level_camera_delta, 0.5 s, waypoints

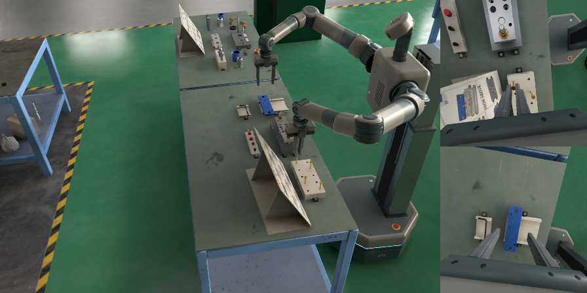R 207 1196 2056, 0 100 0, 99 0 14, 76. L 312 1251 1472, 0 100 0, 99 0 12, 11. Base. Camera 1360, -3 63 78, 100 5 0

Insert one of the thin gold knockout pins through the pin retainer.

R500500500500500500500 L488391561500500500490 B500500499
